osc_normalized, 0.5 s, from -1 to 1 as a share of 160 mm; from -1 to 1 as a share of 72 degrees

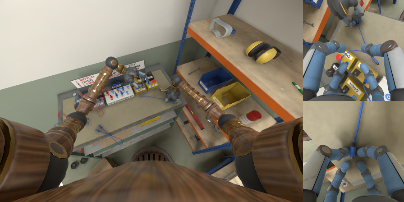R 619 -179 38, 0 0 -100, 64 -77 0, 33, tips 0 -26 179, 27 0 179, 0 27 179, -27 0 179. L 678 69 216, 1 -68 -73, -100 -6 3, 57, tips 0 39 179, 38 0 179, 0 -38 179, -39 0 179. Base. Head 0 60. Camera 103 1 918, 50 0 -87, 0 -100 0

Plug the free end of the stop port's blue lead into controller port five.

[0.002, -0.001, -0.002, 0.000, 0.000, 0.000, 0.64, 0.000, 0.000, 0.000, 0.000, 0.000, 0.000, 0.000, 0.000, 0.000, 0.001, 0.007, 0.000, -0.056, 0.012, 0.015, -0.018, -0.028, -0.027, 0.41, 0.000, 0.000, 0.000, 0.000, 0.000, 0.000, 0.000, 0.000, 0.000, 0.000, 0.000, 0.000, 0.000, 0.000, 0.000, 0.000, 0.000]
